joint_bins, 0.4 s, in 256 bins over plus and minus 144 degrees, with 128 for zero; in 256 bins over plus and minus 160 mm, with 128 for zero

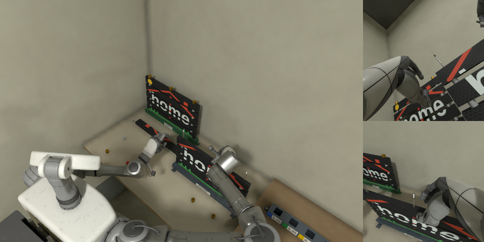R joints 77 82 -80 122 59 -41 93, 662 -239 282, 7 49 -87, 99 -13 1, 36, tips 14 25 134, 26 77 135, 7 77 135, -11 44 70. L joints 29 28 -53 103 -74 -57 99, 657 57 231, 96 -8 -26, -25 3 -97, 19, tips 16 -26 122, 18 -75 124, 6 -47 80, -11 -43 72. Torso joints 701. Base. Camera -131 -519 1270, 62 39 -68, 56 -83 4

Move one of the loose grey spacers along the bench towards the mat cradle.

128 128 128 128 128 128 128 88 128 128 128 128 128 128 128 128 128 128 128 128 125 136 131 129 135 132 130 42 128 127 128 128 128 128 128 128 128 128 128 128 130 128 128 128
